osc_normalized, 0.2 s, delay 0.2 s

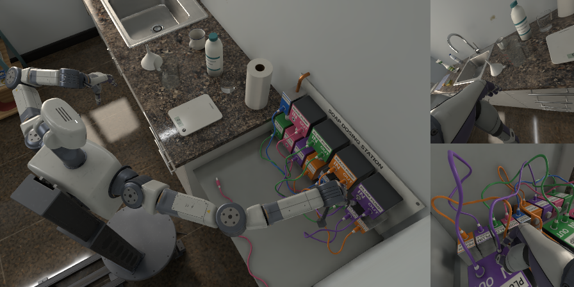R 413 -900 227, 34 -81 -48, 38 59 -72, 2, tips 15 36 124, 16 60 126, 7 45 63, -11 43 56, -22 42 51. L 400 200 272, 0 0 -100, -100 0 0, 96, tips 15 12 123, 21 -106 124, 4 -106 125, -13 -107 122, -28 -104 102. Base. Camera -152 -688 1375, 42 26 -87, 47 -88 -4

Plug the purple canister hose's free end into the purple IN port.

[0.013, -0.013, -0.003, 0.000, 0.000, 0.000, 1.00, 0.000, 0.000, 0.000, 0.000, 0.000, 0.000, 0.000, 0.000, 0.000, 0.000, 0.000, 0.000, 0.000, 0.000, 0.000, 0.000, 0.000, 0.000, 0.000, 0.000, 0.000, -1.00, 0.000, 0.000, 0.000, 0.000, 0.000, 0.000, 0.000, 0.000, 0.000, 0.000, 0.000, 0.000, 0.000, 0.000, 0.000, 0.000, 0.000, 0.000]
